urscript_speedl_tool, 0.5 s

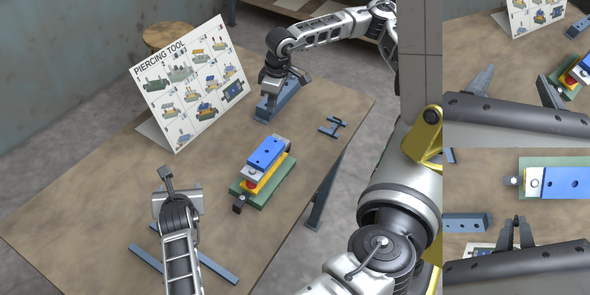R 148 697 812, 0 100 1, -39 0 -92, 12. L -100 720 532, -8 57 82, 99 0 10, 76. Base. Camera 879, 0 73 68, 100 0 0

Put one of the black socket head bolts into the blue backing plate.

speedl(in_tool([0.013, 0.240, -0.001, -0.01, 0.00, -1.54]), a=5) # right
rq_move(255) # right
speedl(in_tool([0.000, -0.001, 0.002, 0.00, 0.00, 0.00]), a=5) # left
rq_move(79) # left
set_base([0.000, 0.000, 0.000])
